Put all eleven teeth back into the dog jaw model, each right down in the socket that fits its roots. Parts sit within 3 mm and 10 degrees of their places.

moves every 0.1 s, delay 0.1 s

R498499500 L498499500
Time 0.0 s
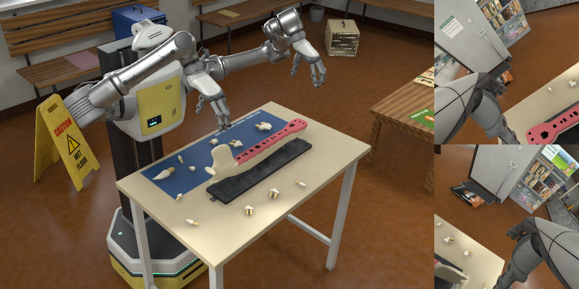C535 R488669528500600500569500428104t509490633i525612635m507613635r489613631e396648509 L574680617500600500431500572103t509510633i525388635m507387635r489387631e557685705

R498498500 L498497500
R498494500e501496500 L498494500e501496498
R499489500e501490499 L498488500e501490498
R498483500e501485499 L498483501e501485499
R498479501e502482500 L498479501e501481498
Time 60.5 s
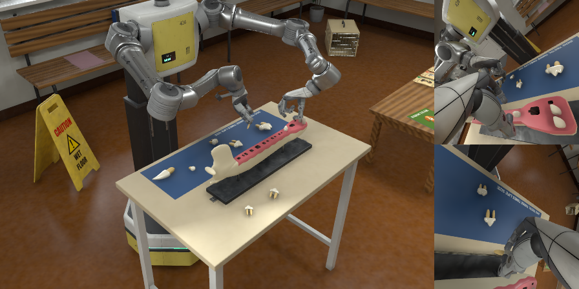C535 R527730618555572458494553585002t518537622i519562623m507548568r489547561e446670555 L563720613486597481596509475013t516470622i518429624m507453580r489456571e574659695

R559487515514527476500 L506486508503471503500e506489530
R558489515513527476500 L507486508503471502500
R556491514513527476500 L508484508503471502500
R552495513513527476500 L508483509503471502500
R542502512511524479500 L509482509503474502500
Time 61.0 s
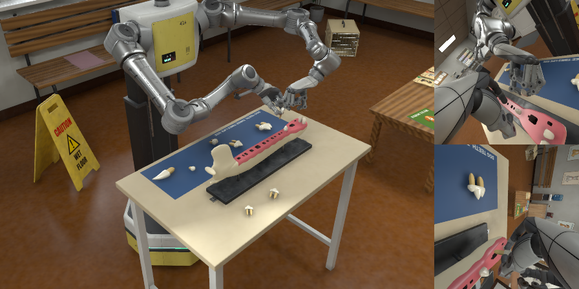C535 R560723625557563447555520581002t518537622i519562623m507548568r489547561e454697576 L568713617492598482595513529013t516470622i518429624m507453580r489456571e577653714

R525511509507515485500 L508482508502481502500
R511514505502507492500 L505486506501489501500
R503508501500502496500 L501492502500495500500
Rt500505499i501495498r500500499
Rt500503500i501497499
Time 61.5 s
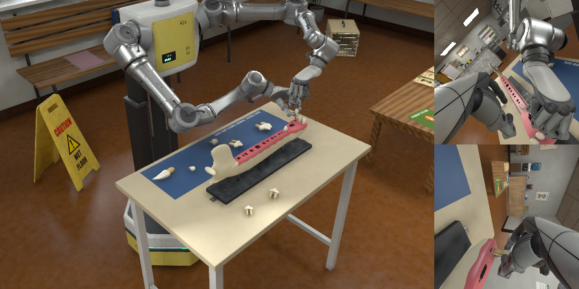C535 R573726628555558440575497566002t518537622i519562623m507548568r489547561e456711595 L572706621496598483581513557013t516470622i518429624m507453580r489456571e577647724

R499500501t500502499m500500501r500499501
R499500501t500503499i500497499m500500502r500499502 L499499501
R499501501501500499500t500503499m500499503r500499503
R499502501501501499500
R499504500
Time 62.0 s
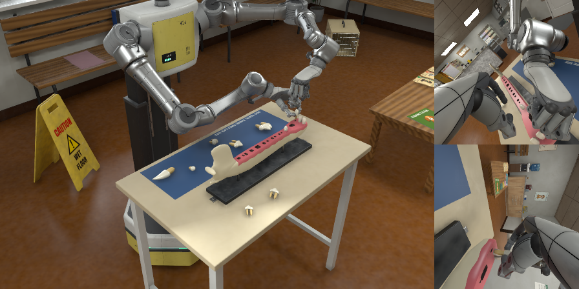C535 R573727629556557440575496566002t517537622i519563624m507548570r489546562e455711596 L572706621495598483581514557013t516470622i518429624m507453580r489456571e577647724

R499505501501501500500
R499507501
R499509500
R499510500
R498509500
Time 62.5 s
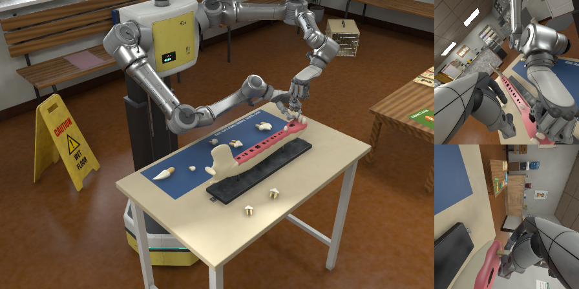C535 R574731629555558440576495565002t517537622i519563624m507547571r489545563e454713598 L572706621495598483581513557013t516470622i518429624m507453580r489456571e577647724

R498506500
R499503500
Rt500504499m500500501
Rt500505499i501496498m500501500
Rt500506499i501495498m500501499r500500499
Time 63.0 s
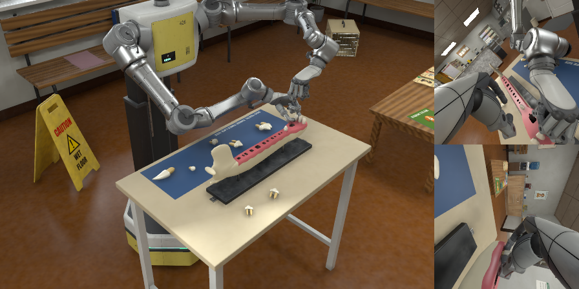C535 R573733629555558440576495565002t517536622i519562623m507547572r489545563e454714598 L572706621496598483581513557013t516470622i518429624m507453580r489456571e577647724

Rt500506498i501494497m500501498r500501498
Rt500504499i501497498m500500499r500500499
R499502500t500501500i500499500m500499501r500500501
R499501500t500499500i500501500
Ri500502500m500500501
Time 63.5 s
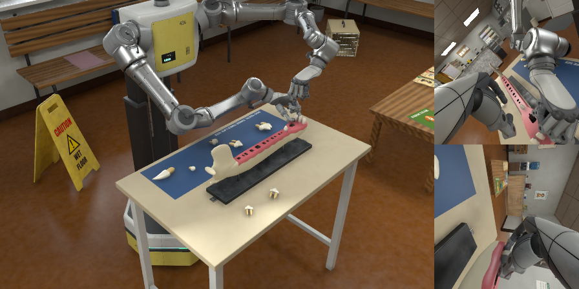C535 R573733629555558440576495565003t517536622i519562623m507548571r489546563e454714598 L572706621496598483581513557013t516470622i518429624m507453580r489456571e577647724

R499500499t500499500i500502500
Rt500499500
R499499499t499495501i499505501
R499498500t498492501i498511501m500499504r500499503
R498496500t498491501i498511501m500499506r500499505
